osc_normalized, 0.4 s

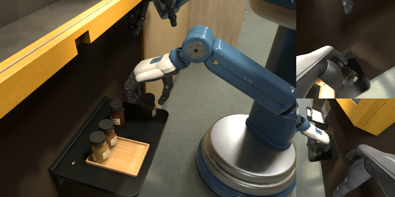R 576 -175 263, 0 0 -100, 100 0 0, 136, tips 21 -15 175, 30 148 177, 6 149 178, -18 150 173, -40 147 146. L 696 7 91, 7 -7 -99, -70 71 -10, 64, tips 22 -24 176, 30 -109 178, 6 -110 178, -18 -110 173, -39 -113 155. Camera 984 593 598, -34 -71 -62, -89 45 -2

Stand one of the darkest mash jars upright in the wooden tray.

[0.000, 0.000, 0.000, 0.000, 0.000, 0.000, -1.00, 0.000, 0.000, 0.000, 0.000, 0.000, 0.000, 0.000, 0.000, 0.000, 0.000, 0.000, 0.000, 0.000, 0.000, 0.000, 0.000, 0.000, 0.000, 0.000, 0.000, 0.000, 0.28, 0.002, -0.053, -0.001, 0.000, 0.057, -0.001, 0.000, 0.058, 0.000, 0.000, 0.057, 0.000, 0.000, 0.050, 0.000]
